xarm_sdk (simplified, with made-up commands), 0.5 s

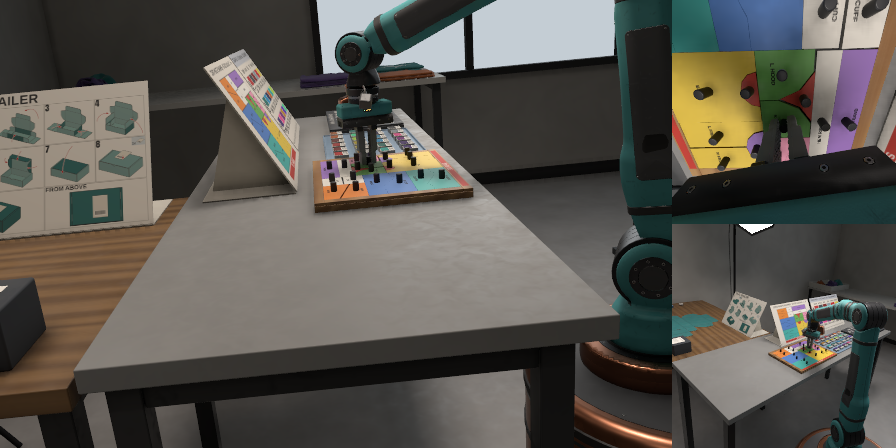R 613 -152 36, 0 0 -100, 90 43 0, 11. Camera 378 1248 331, 21 -93 -30, -98 -19 -9
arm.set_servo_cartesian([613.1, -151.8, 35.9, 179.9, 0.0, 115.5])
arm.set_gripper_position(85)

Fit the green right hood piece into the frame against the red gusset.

arm.set_servo_cartesian([613.1, -152.0, 34.5, 179.9, 0.0, 115.5])
arm.set_gripper_position(170)
